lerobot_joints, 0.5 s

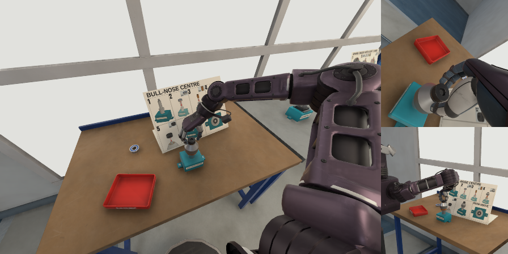R joints 126 54 -134 108 138 -48 -59, 439 -157 157, 0 -1 -100, 8 100 -1, 36, tips 13 15 105, 20 64 105, 5 63 105, -8 34 51, -18 34 46. Torso joints 619. Base. Camera 129 -33 526, 69 -26 -67, -36 -93 0
{"j1.pos": 126.3, "j2.pos": 54.1, "j3.pos": -134.0, "j4.pos": 107.6, "j5.pos": 138.3, "j6.pos": -48.4, "j7.pos": -59.0, "grip.pos": 44, "thumb_x.pos": 12.5, "thumb_y.pos": 15.1, "thumb_z.pos": 104.8, "index_x.pos": 19.7, "index_y.pos": 63.6, "index_z.pos": 104.9, "middle_x.pos": 5.2, "middle_y.pos": 63.3, "middle_z.pos": 105.1, "ring_x.pos": -8.0, "ring_y.pos": 34.3, "ring_z.pos": 51.5, "little_x.pos": -18.1, "little_y.pos": 33.7, "little_z.pos": 46.4, "t1.pos": 618.6, "forward.pos": 0.0, "left.pos": 0.0, "turn_left.pos": 0.0}

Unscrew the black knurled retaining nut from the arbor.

{"j1.pos": 139.9, "j2.pos": 54.4, "j3.pos": -146.9, "j4.pos": 125.9, "j5.pos": 90.1, "j6.pos": -30.0, "j7.pos": 23.4, "grip.pos": 43, "thumb_x.pos": 12.6, "thumb_y.pos": 15.2, "thumb_z.pos": 104.8, "index_x.pos": 19.7, "index_y.pos": 63.6, "index_z.pos": 104.9, "middle_x.pos": 5.2, "middle_y.pos": 62.3, "middle_z.pos": 105.1, "ring_x.pos": -8.0, "ring_y.pos": 33.5, "ring_z.pos": 55.2, "little_x.pos": -18.0, "little_y.pos": 33.2, "little_z.pos": 49.1, "t1.pos": 619.0, "forward.pos": 0.0, "left.pos": 0.1, "turn_left.pos": 0.0}
